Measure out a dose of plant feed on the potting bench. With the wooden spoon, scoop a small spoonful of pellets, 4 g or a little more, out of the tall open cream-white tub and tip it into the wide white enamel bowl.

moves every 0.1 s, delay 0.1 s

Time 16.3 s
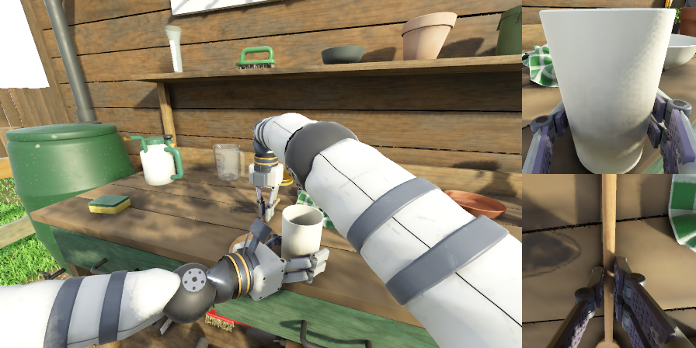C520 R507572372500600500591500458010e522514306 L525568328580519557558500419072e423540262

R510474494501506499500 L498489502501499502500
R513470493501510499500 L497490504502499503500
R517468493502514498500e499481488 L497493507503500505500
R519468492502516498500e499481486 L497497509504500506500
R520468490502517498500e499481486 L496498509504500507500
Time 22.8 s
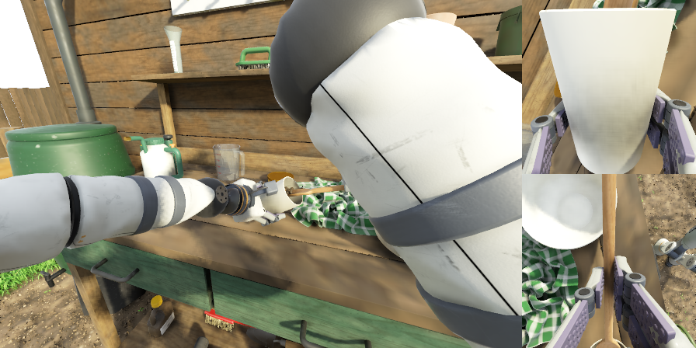C520 R552537337526595485449501414010e515492283 L510563365552544573527572437072e450520265

R511515493508500513500
R511516493508500513500
R512514492508500514500
R513511492508500513500
R513507492507500512500
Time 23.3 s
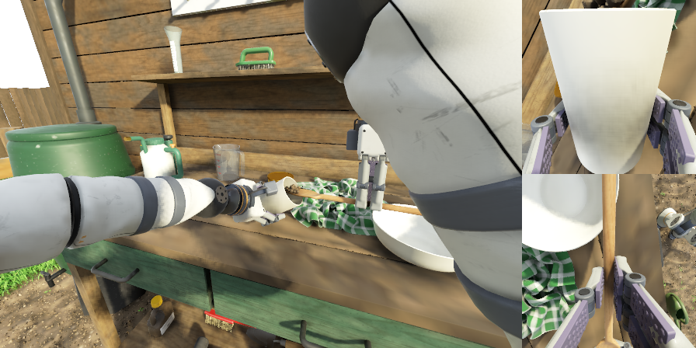C520 R558545333502600499449501414010e521484277 L510563365552544573527572437072e450520265

R512505493506500510500e512492496
R509503495504500507500e505498500
R506502497503500504500e501501501
R503500498
hold
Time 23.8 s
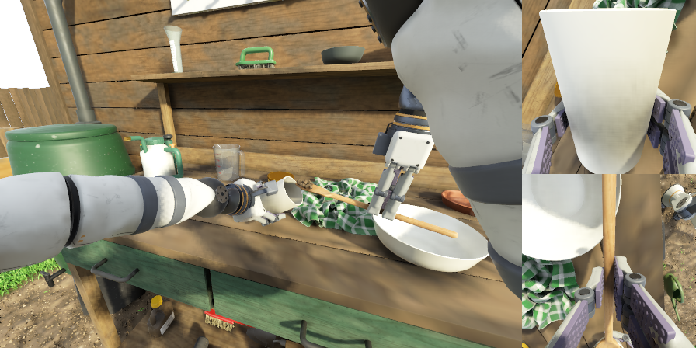C520 R563546331491599507449501414010e525482275 L510562365552544573527572437072e450519265

hold
hold
hold
hold
hold
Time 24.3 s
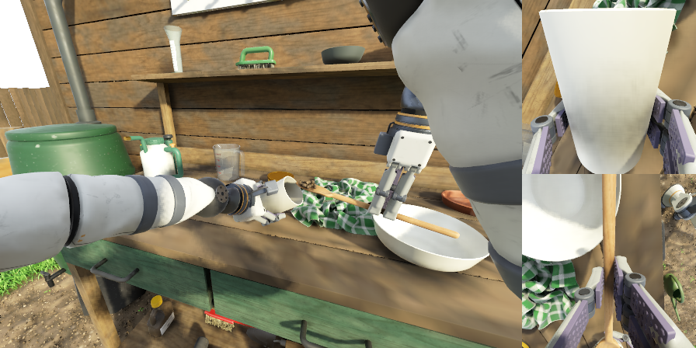C520 R563546331491599507449501414010e525482275 L510562365552544573527572437072e450519265

hold
hold
hold
R502500499500500501500
R504500498500500502500e500501503
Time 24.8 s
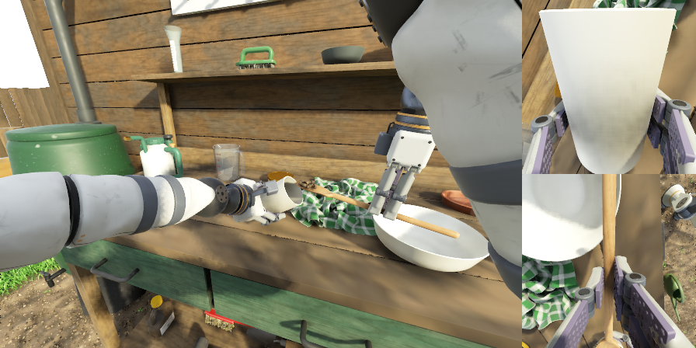C520 R563546331491599507449501414010e525481275 L510562365552544573527572437072e450519265

R508500496501501502500e501502505 L500500499499500499500
R512500494501501502500e503501505 L501500497498500498500
R517500493500501502500e505502508 L502500494497500495500
R520501493499502501500e505504511 L504498490496499492500
R522502493499503500500e504506514 L506499486494500489500
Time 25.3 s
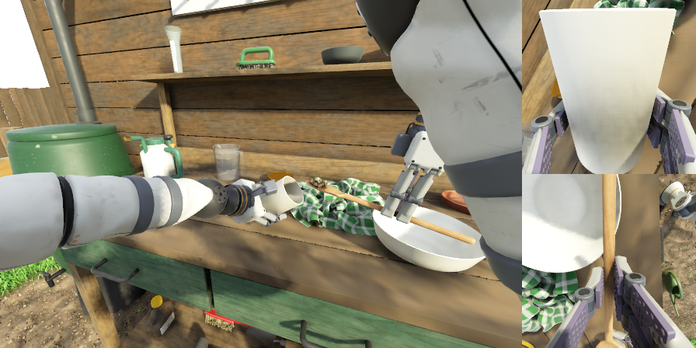C520 R570546328487599507447499415010e527483279 L511562363554544572532568434072e447519265

R525502493499504499500e504507515 L507499484492500487500
R525503493499504498500e505507516 L507499482492501486500
R525504493499504498500e505509516 L508501480491500485500
R525503492499503498500e506509516 L509500479492500485500
R526503492499503498500e508509516 L510502477491501486500
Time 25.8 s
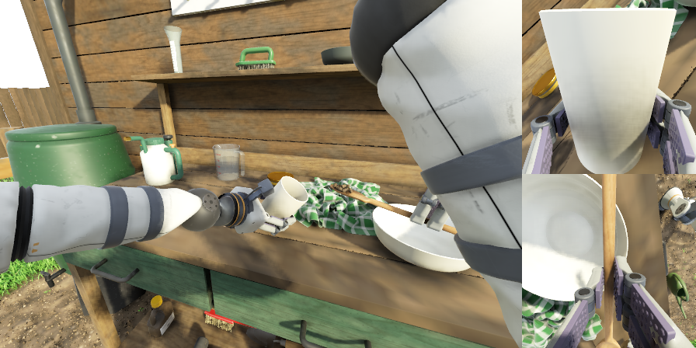C520 R583548324489599506442499419010e530486287 L515563353564539566547547426072e439520264

R526502492499504498500e511505512 L510500477492501486500
R526503492499504498500e514502509 L510502475491501485500
R526503492499504498500 L510502474492501485500
R527503492499504498500 L511501473492501486500
R527503491499504498500e516504510 L512502472492500486500
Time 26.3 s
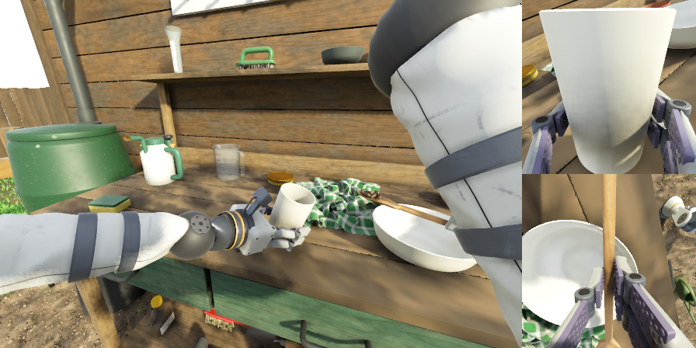C520 R596549320492600505436499423010e538488292 L520564340574531560556522420072e429525262

R526503491499504498500e514508513 L511502473492500486500
R525503491499503498500e515507511 L510504476493501488500e489517498
R524502491499503498500e516504507 L508506481494501490500
R521500492498503497500 L506507487496501494500
R517499493497502495500 L502508493498500497500
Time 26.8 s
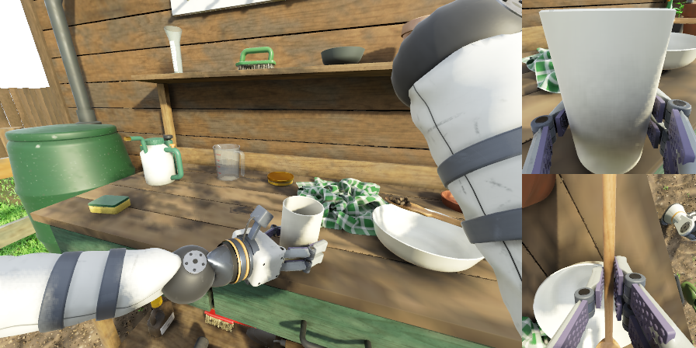C520 R609551315496600503432499427010e546490297 L524566329579523557558502419072e424533262

R512494496495502492500 L501507497
R507491497493501490500 L500507499
R502489499491500488500 L500505500
R499487501490500487500 L500502500
R497486503489500486500 L500501500
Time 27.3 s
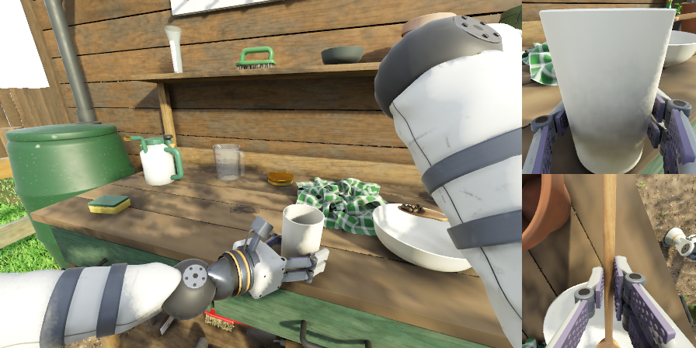C520 R613546314514598490431503428010e540494299 L524569328579522557558501419072e424536262

R496486503489499486500 L500501500500500500510
R495486504489499486500 L500500500500500499509
R494487505489499486500 L500499500500500499540
R493487507489499486500 L500500500500500500540
R492488508489499486500 L500501500500501500540
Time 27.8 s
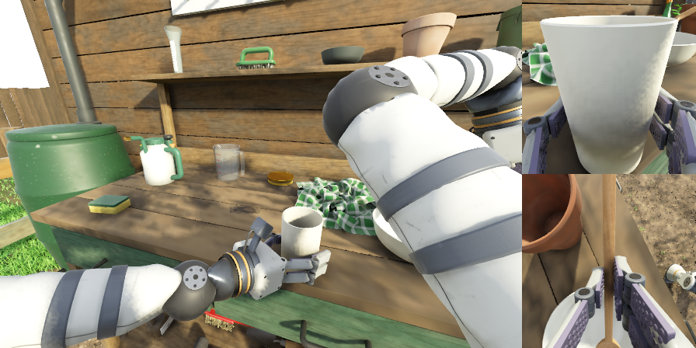C520 R610539316539587471433505426010e529503303 L524569328579522557558501419081e424537262

R491488509489499486500
R490489510489499486500 L499500500500500500500
R489490510489498486500
R489491510489498487500e487524505
R490493510491499489500e491522505
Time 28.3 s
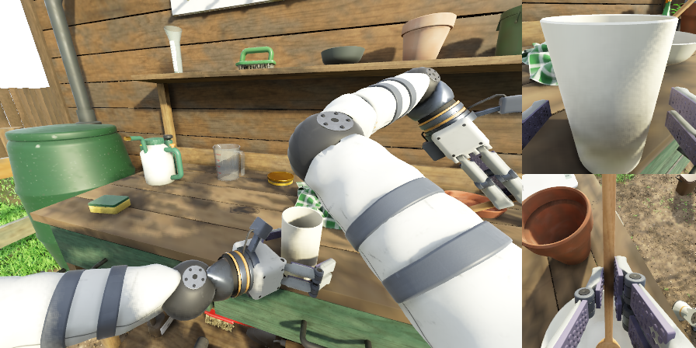C520 R604533321560567457437506423010e520515305 L524569328579522557558501419120e423537262

R492495508493499491500
R495496504496499495500
R498498501 L499500499
R502499498502501502500 L497499497
R506500496505501506500 L495498496
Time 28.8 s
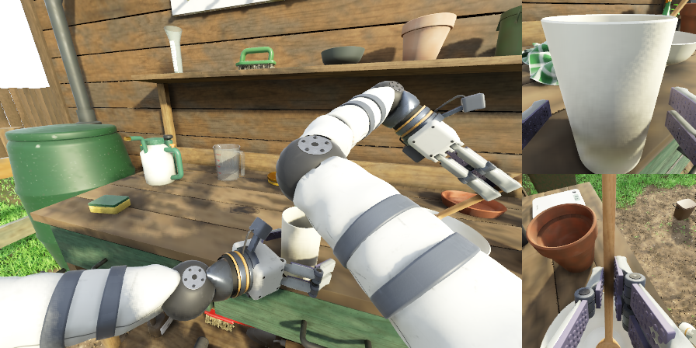C520 R602531323565560453438507422010e519519306 L524569328579522557558501419120e423537261

R509500492508501510500 L492497494
R510500490510501512500 L490497492
R510500490511501513500 L488497491
R509500493510499514500e516477495 L487497491
R505501500509496512500e513480494 L486496490
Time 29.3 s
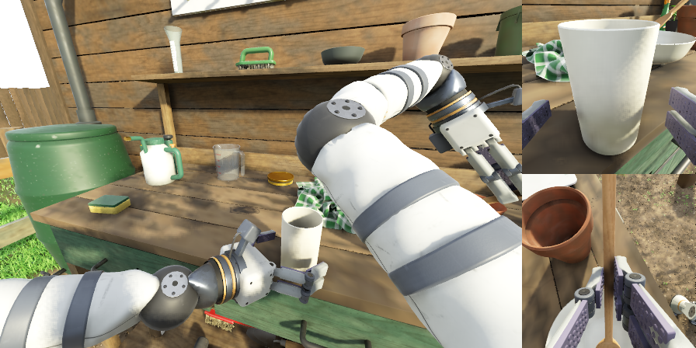C520 R607531319550579464436506424010e526507304 L518568324579522557558501419120e417536258

R499501507508493510500e508483493 L484495488
R491500516506489508500 L481494486
R486500523504485507500 L480493485
R482502528503483506500 L479495485
R479502529503482506500 L479495486
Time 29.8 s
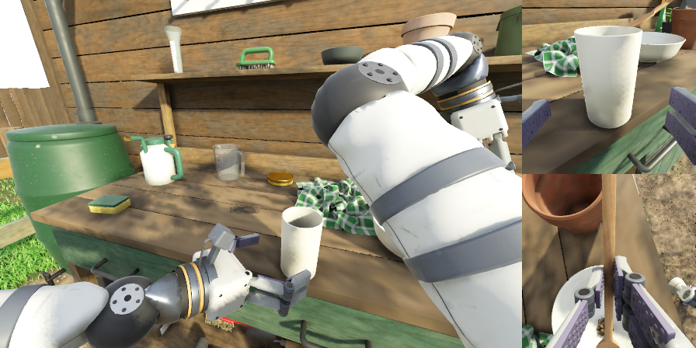C520 R603532328543589481452505412010e527500299 L508565317579522557558501419120e407533251

R477502528502482506500e495496494 L482495487
R475502528502482506500e495498496 L485495489
R474504527502482506500 L490495493
R472505526501482506500 L495495497
R470506524501482506500 L498496499
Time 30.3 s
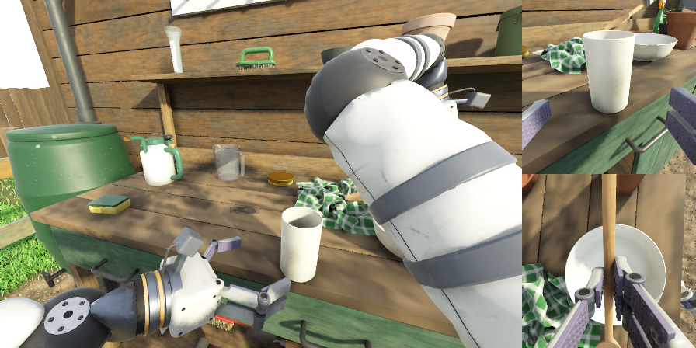C520 R590534343537593497482504402010e524498297 L502562312579522557558501419120e401531245

R469506524501482506500 L500497500
R472505521500484506500e497501498 L500497500
R476505517500487505500e498501499 L500497500
R482505512500490504500e499500500
R488502508500494502500 L500498500
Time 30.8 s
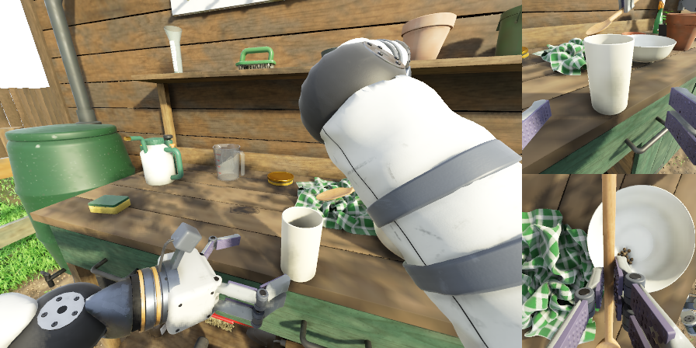C520 R576537352528596505508503400010e523498296 L502561312579522557558501419120e401530244

R494501504500497501500
hold
hold
hold
R497501501500498501500
R491503504500496502500 L500499500
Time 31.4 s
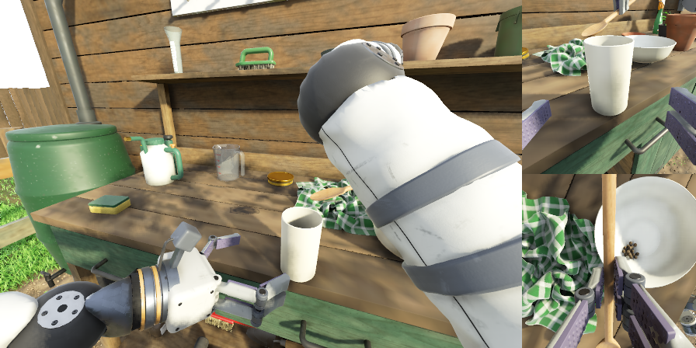C520 R575537354527596506511503401010e522498296 L502561312579522557558501419120e401530244

R484505508499492503500 L500498500
R477507511499489504500 L500497499
R470511514498486505500 L500497499
R466512515498484505500 L500497500
R463514515498482505500e495507503 L500497500
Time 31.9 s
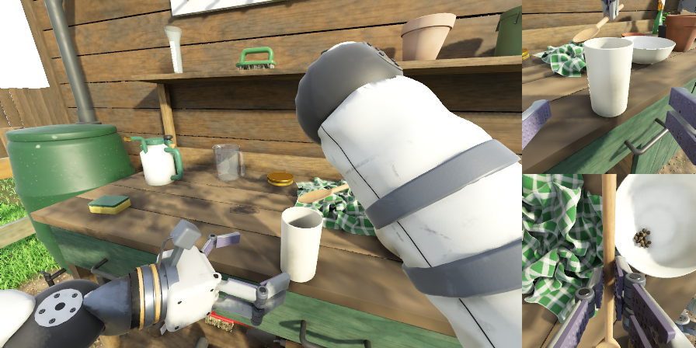C520 R563541359520598508528502404010e521499296 L501559312579522557558501419120e401528244

R462515515498482506500 L500496500
R462516513497483505500 L500496500
R461516512497483505500 L500496500
R460519511496482505500 L500497500
R460519510496482505500 L500496500
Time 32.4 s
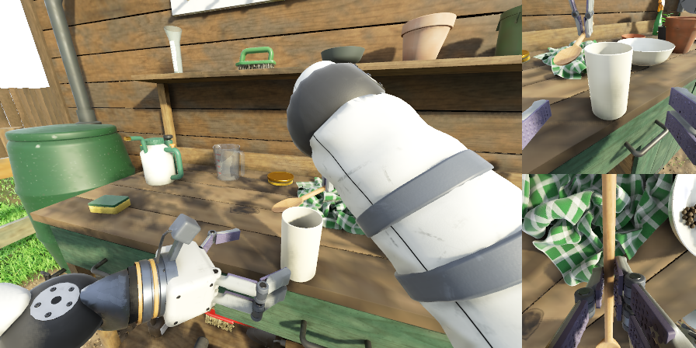C520 R543549366509599507557501418010e520503298 L502557312579522557558501419120e401527244

R461520508496483505500 L500496500
R460520507496483505500 L500497500
R460521506496483504500 L500497500
R460522505496482504500
R462523504496483503500 L500498500
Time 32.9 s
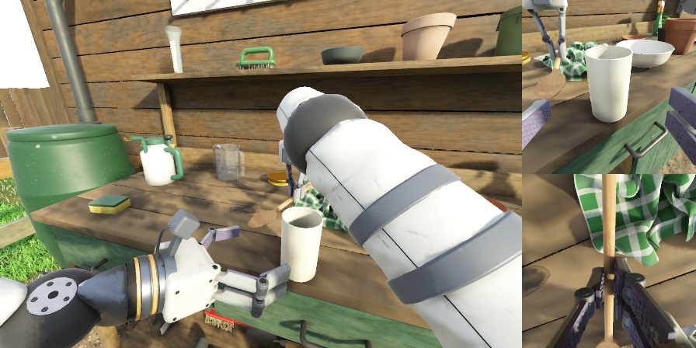C520 R523560370501600501580500440010e520511303 L502556312579522557558501419120e402525243

R466523503496486503500
R472523503497489502500
R479523504498492502500
R487520503
R494516503499499501500
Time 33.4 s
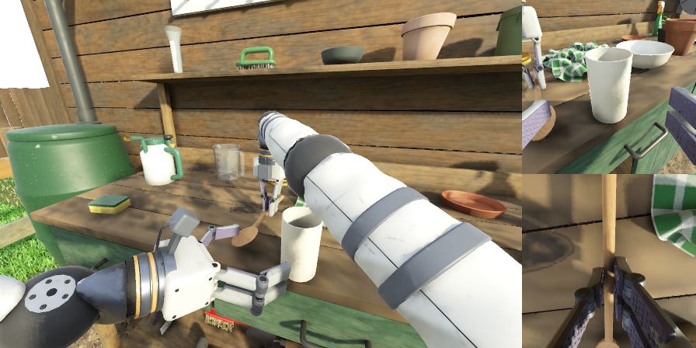C520 R508572372498600495591499458010e522522309 L502555312579522557558501419120e402525243

R498510502
R500506501500500500528
R500503500
hold
hold
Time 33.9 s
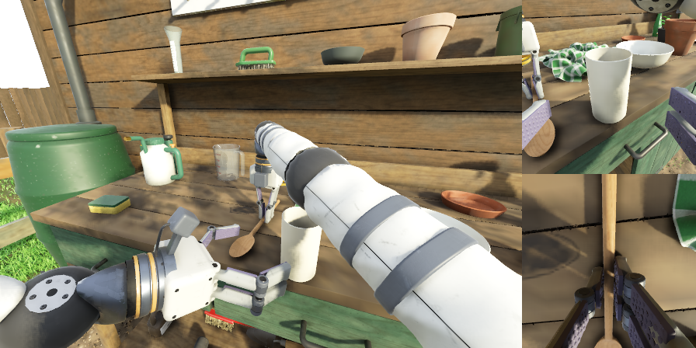C520 R506576373498600495591500458016e522524310 L502555312579522557558501419120e401525243

hold
hold
hold
hold
R501497500
R501492500
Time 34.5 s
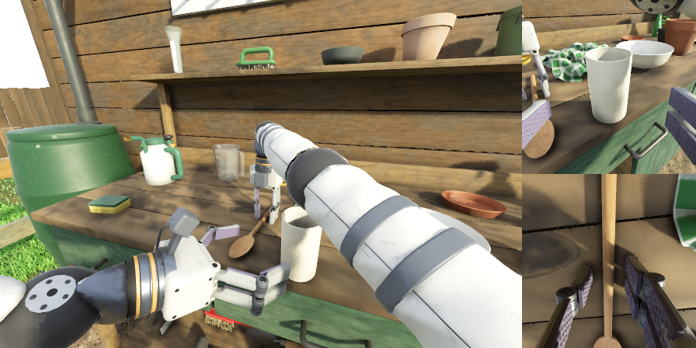C520 R507575372498600495591499458038e523524310 L502555312579522557558501419120e401525243

R501484499
R502478497
R503472494
R504469491
R505471489e491480487
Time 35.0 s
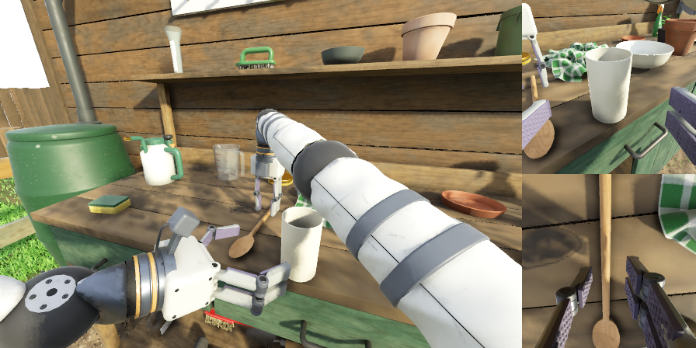C520 R508565371498600495591500458038e524518308 L502555312579522557558501418120e401525243

R505476489e491483487
R504483492500500500500e494488491
R503485495
R501499496
R500500499
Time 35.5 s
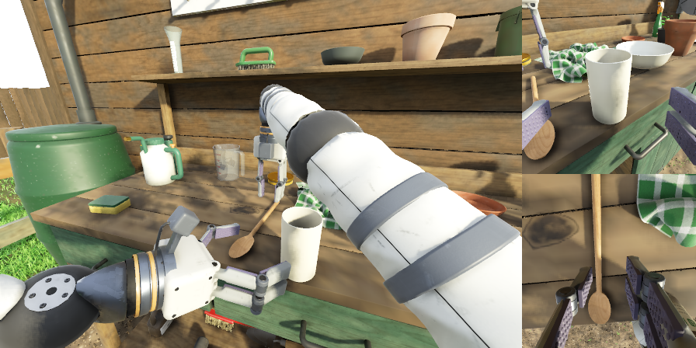C520 R510555367497600495591500458038e521512304 L502555312579522557558501419120e401525243

R500499500
hold
hold
hold
hold
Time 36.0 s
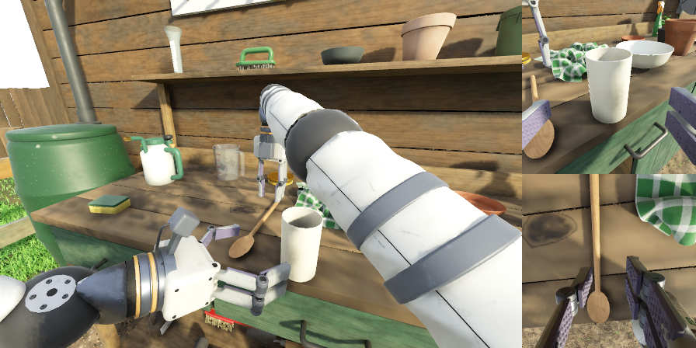C520 R510555366498600495591500458038e521512304 L502555312579522557558501419120e401525243

hold
hold
hold
hold
hold
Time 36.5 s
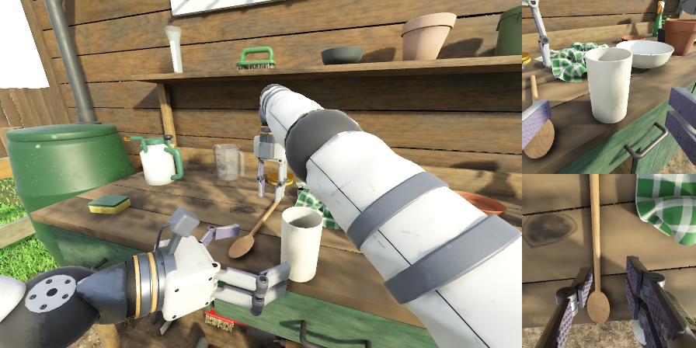C520 R510555366498600495591500458038e521512304 L502555312579522557558501419120e401525243

done
